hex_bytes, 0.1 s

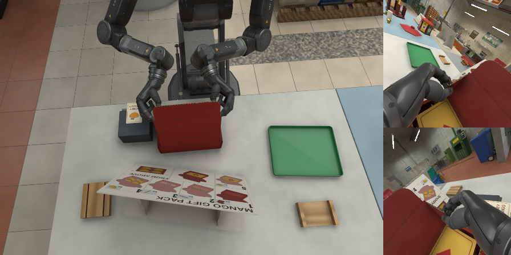R -149 735 361, 38 32 -87, -91 0 -40, 0, tips 15 39 123, 24 54 125, 5 54 123, -10 43 56, -22 41 51. L 72 736 376, -23 29 -93, -97 1 24, 0, tips 16 -39 124, 24 -54 125, 6 -53 124, -10 -43 56, -22 -42 51. Base. Camera 894, -3 92 40, 100 3 0

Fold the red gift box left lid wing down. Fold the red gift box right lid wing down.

7C37EF7E68237D67E8FFF8008008008008008008008008008008008008008008007BE8107DE7E27F380FFFF800800800800800800800800800800800800800800800800800800
